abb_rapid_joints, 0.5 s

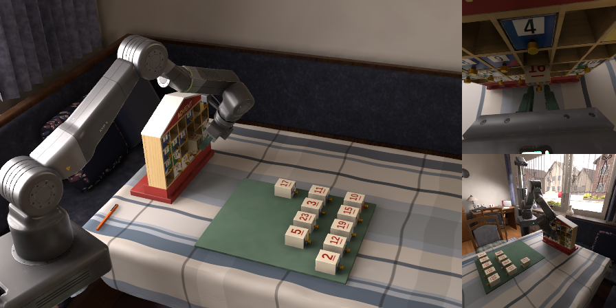R joints 0 68 45 34 82 -119, 696 68 126, -20 55 -81, 94 34 0, 21. Torso joints 499. Base. Camera -463 -1225 1134, 60 61 -52, 69 -72 -5
MoveAbsJ [0.0,68.3,44.9,33.6,81.9,-119.2], vmax, fine, tool0;
g_MoveTo 20.5;
Set_torso [499.3];
Set_base [0.0,0.0,0.0];

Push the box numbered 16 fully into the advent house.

MoveAbsJ [-1.7,67.4,46.9,34.2,80.1,-118.5], vmax, fine, tool0;
Set_base [-0.2,0.0,0.0];
